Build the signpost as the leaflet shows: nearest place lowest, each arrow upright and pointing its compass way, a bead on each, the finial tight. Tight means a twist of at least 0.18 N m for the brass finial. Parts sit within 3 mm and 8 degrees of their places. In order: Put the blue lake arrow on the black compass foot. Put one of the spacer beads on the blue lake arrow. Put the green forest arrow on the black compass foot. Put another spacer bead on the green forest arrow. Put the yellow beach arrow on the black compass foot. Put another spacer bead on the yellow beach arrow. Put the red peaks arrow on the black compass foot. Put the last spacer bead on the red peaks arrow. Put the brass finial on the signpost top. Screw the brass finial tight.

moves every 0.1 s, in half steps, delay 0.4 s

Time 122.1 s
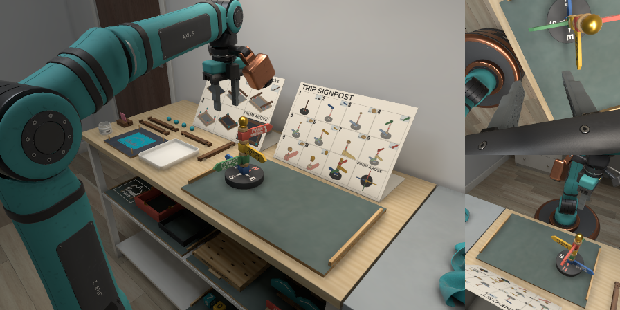C528 R494583471500600500580500560050

done
